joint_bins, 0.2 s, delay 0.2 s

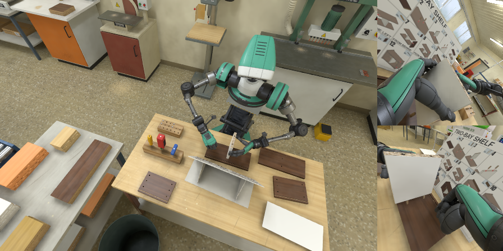R joints 83 41 -71 93 102 -51 -6, 550 -4 92, -20 36 -91, 60 78 17, 0, tips 22 44 80, 18 46 124, 6 43 75, -10 40 66, -22 38 60. L joints 10 51 -16 126 66 -11 72, 507 91 143, 21 -98 -2, -98 -21 -1, 96, tips 15 23 118, 21 -114 120, 3 -113 121, -13 -112 120, -28 -103 103. Torso joints 175. Base. Camera 1233 171 1209, -52 -30 -80, -53 85 3

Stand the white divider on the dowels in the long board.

128 128 128 128 128 128 128 0 128 128 128 128 128 128 128 128 128 128 128 128 128 128 128 129 128 127 127 129 128 128 255 128 128 128 128 128 128 128 128 128 128 128 128 128 128 128 128 128 128 128
